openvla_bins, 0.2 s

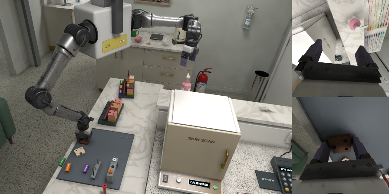R -403 278 1523, -6 83 56, 99 14 -9, 68. L 251 -214 1376, -7 83 56, 62 -41 68, 94. Base. Camera 1134, 7 -83 -56

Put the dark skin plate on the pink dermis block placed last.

128 131 130 128 128 128 183 128 128 128 128 128 128 255 128 128 128
